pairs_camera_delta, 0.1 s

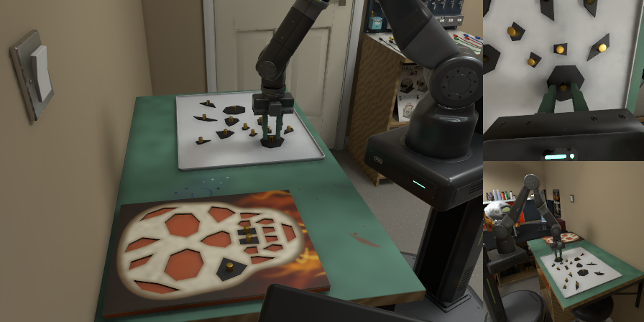R 88 -77 1189, 0 86 51, 99 -6 9, 27. Base. Camera 571, 0 -86 -51

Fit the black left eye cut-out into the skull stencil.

position x=+0 y=+6 z=+4 rotation rx=-0.1 ry=-0.4 rz=-0.4 grip=-27 | base forward=+0 left=+0 turn_left=+0.0
